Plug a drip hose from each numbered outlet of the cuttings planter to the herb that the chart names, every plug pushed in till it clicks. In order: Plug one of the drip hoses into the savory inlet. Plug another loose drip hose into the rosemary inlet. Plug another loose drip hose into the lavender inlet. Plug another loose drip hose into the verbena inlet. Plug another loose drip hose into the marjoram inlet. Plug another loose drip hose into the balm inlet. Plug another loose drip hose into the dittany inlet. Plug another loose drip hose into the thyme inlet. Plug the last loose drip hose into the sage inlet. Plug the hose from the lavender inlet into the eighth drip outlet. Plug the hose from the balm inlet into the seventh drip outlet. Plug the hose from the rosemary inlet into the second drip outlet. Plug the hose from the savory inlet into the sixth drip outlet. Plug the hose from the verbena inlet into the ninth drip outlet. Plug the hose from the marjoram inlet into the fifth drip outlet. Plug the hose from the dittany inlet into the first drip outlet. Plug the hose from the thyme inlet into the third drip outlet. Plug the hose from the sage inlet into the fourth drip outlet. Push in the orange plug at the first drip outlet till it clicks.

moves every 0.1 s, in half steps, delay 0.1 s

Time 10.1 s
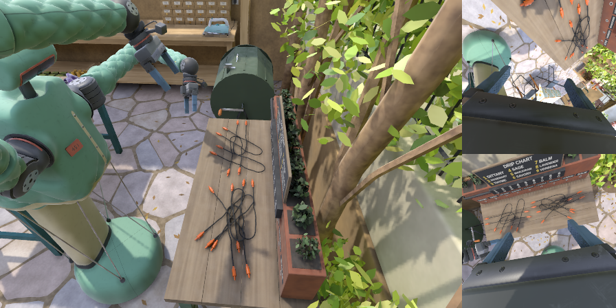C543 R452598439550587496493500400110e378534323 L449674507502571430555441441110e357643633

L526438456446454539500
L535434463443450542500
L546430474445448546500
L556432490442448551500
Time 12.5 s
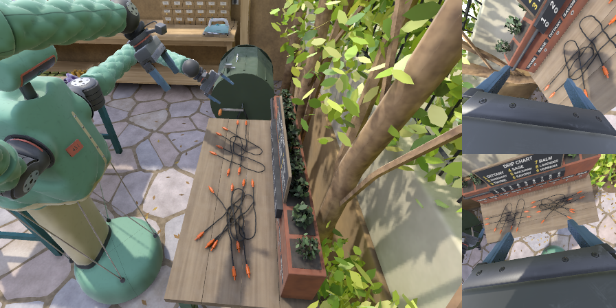C543 R451598439550587496493500400110e378535323 L489673545576564489439565455110e353645634

L447530490466456540500e520492497
L443528489470456541500e520494497
L442524487474458539500e520500497
L443518489478460538500e520498497
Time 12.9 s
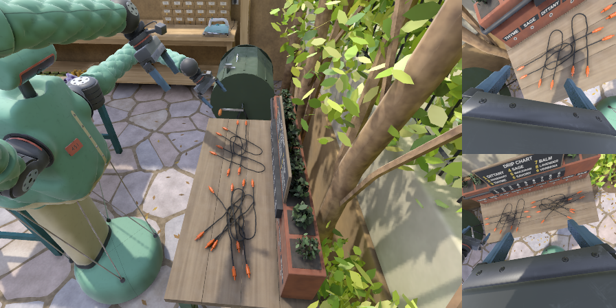C543 R452598438550586496493500400110e378534323 L478680543558581493444533424110e356644633

L443516489482462537500e518498497
L443512489485466533500e518498496
L445508489488468530500e515500494
L447504490491470529500e517500494
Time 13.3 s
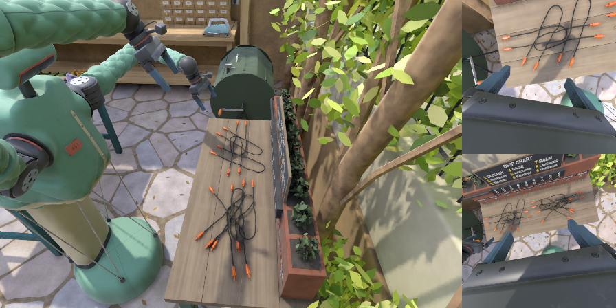C543 R452598439550587496493500400110e378533323 L466683541537593495462510408110e358643633

L450502491495472527500e517498494
L455500493496474525500
L459498494497478520500
L464498494498482518500
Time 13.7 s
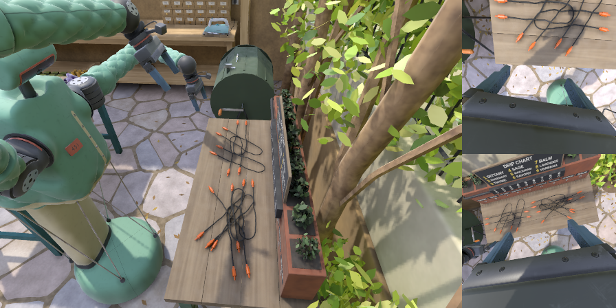C543 R452598438550587496493500400110e378534323 L457684540521598497479502402110e360643633

L466496495499484515500
L471496496500486513500
L478496498502488510500
L483496496501492508500
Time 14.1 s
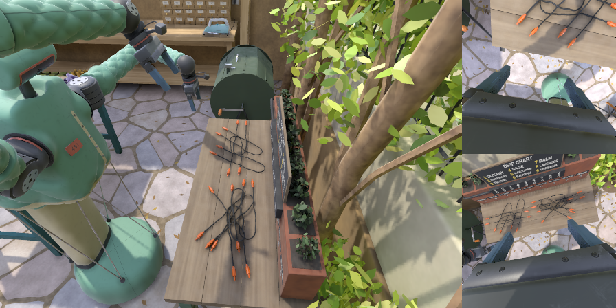C543 R451598439550587496493500400110e378534323 L451684539512599499490500400110e360643633

L488496496500494506500
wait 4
L497496497
hold
L497496497
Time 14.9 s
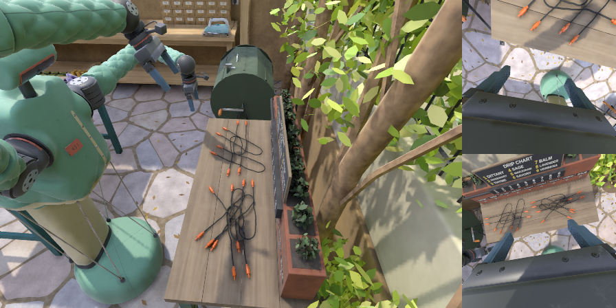C543 R452598438550587496493500400110e378534323 L449684539509600499493500400110e361643632

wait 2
L508504486501508497460
L521514471500520494460
L539528451498534488460
L555540435496544484460
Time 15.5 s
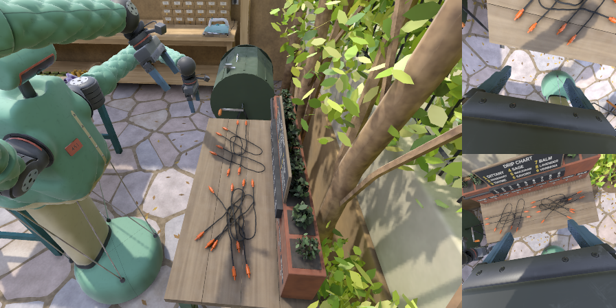C543 R451598438550586496493500400110e378534323 L453686535512599498483500402085e367643631

Re512504508 L565548422494552483460e571502478
L571552416490558480460
L571550416489560481460
L571550416487560481481
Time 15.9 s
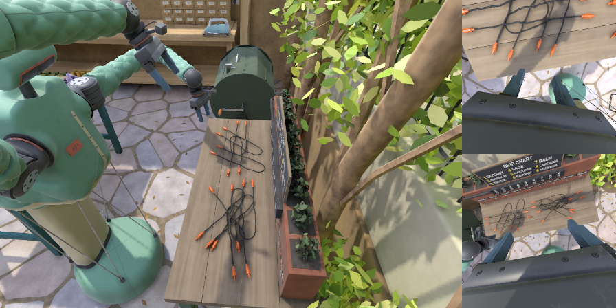C543 R452598438550587496493500400110e378534323 L467698519521597486446500416034e382644626

L573550415485560482500
L573552415482560485500e578524463
L571552416481560488500e580526457
L572552413481560488500e587532448
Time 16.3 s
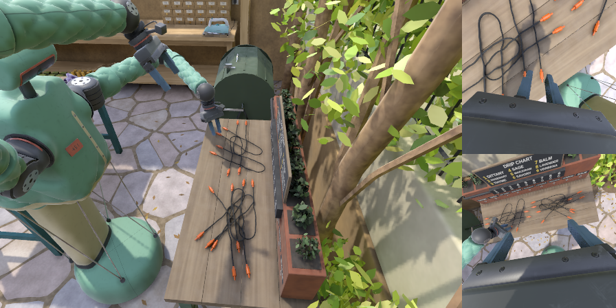C543 R452598439550586496493500400110e378534323 L484709501520592466415499448026e399649618

L573552415479558491500e591538441
L573552415478560493500
L567548422479556495500
L562544426480550497500
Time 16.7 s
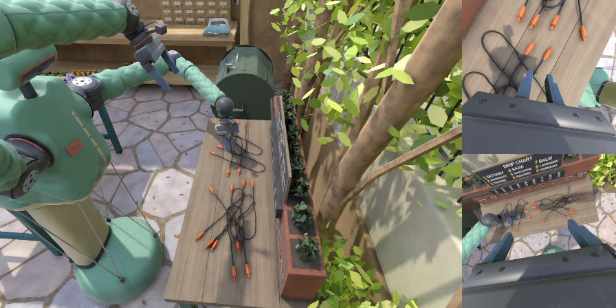C543 R452598438550587496493500400110e378534324 L499721484505585447401499490026e417658605

L547532444485536499500
L529520464491524499500
L512506481496512500500
hold
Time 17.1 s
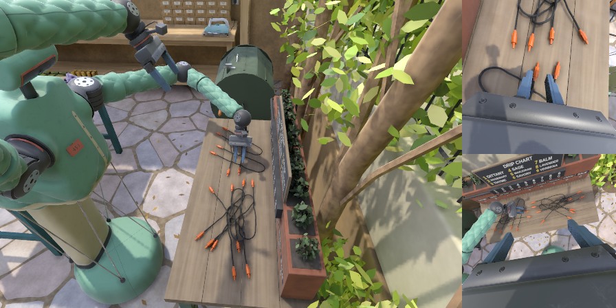C543 R452598438550587496493500400110e378533324 L509728473491579439401500515026e426665596

L497496499499500498500
hold
hold
hold
